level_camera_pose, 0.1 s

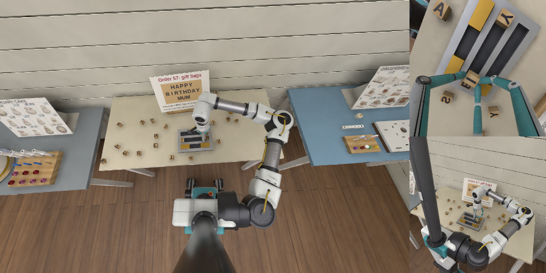R -13 862 346, 1 100 3, -8 -3 100, 22, tips 0 -34 200, 7 5 200, -9 5 201. Base. Camera 919, 0 93 36, 100 0 0
R497716337501600503492497600022t500500500i500500500m500500500 B500500500

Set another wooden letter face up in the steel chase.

R497719336502600506491495599008t500505499i497495498m502497499
